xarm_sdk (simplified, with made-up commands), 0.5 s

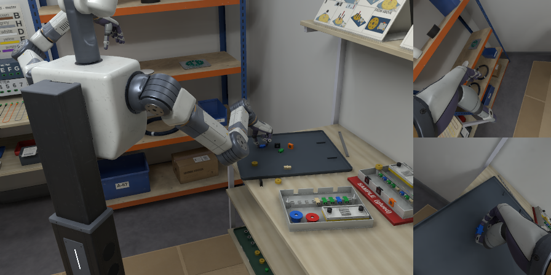R 652 -348 19, 0 0 -100, 67 -74 0, 11, tips 15 28 124, 15 66 125, 6 44 72, -10 40 64, -21 40 58. L 551 298 464, 0 0 -100, -100 0 0, 96, tips 15 12 123, 21 -106 124, 4 -106 125, -13 -107 122, -28 -104 102. Base. Camera -817 -796 814, 81 40 -44, 41 -91 -6
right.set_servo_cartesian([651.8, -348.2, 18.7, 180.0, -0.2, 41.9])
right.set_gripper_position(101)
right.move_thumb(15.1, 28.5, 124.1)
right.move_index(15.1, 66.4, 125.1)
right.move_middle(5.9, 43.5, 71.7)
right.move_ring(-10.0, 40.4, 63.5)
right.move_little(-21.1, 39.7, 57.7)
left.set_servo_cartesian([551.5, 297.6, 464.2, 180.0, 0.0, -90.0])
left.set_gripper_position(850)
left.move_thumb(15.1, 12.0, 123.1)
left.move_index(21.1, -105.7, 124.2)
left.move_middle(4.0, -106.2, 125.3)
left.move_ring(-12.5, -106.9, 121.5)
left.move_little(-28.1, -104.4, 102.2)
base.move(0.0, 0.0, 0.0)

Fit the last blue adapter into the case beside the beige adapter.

right.set_servo_cartesian([644.7, -353.2, 70.5, 180.2, -0.1, 45.0])
right.set_gripper_position(0)
right.move_thumb(16.6, 44.2, 119.7)
right.move_index(17.0, 50.9, 120.7)
right.move_middle(6.0, 43.6, 67.2)
right.move_ring(-9.9, 40.2, 59.4)
right.move_little(-21.0, 39.9, 54.0)
left.set_servo_cartesian([551.9, 297.4, 464.2, 179.9, 0.0, -90.0])
